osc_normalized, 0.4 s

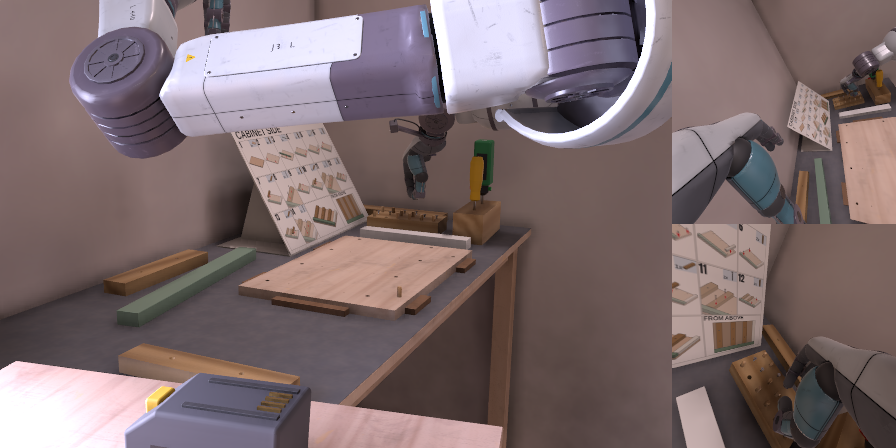R 905 -323 933, -1 1 -100, 87 -49 -1, 5, tips 24 40 133, 27 77 135, 9 54 92. L 734 279 1312, 0 0 -100, -87 49 0, 119, tips 21 14 152, 30 -130 154, 6 -130 154. Base. Camera -449 855 1259, 80 -56 -21, -57 -82 0

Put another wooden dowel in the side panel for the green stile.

[0.088, -0.080, -0.120, -0.001, 0.002, -0.032, 0.91, 0.000, 0.000, 0.000, 0.000, 0.000, 0.000, 0.000, 0.000, 0.000, 0.000, 0.000, 0.000, 0.000, 0.000, 0.000, -1.00, 0.000, 0.000, 0.000, 0.000, 0.000, 0.000, 0.000, 0.000, 0.000, 0.000, 0.000, 0.000]
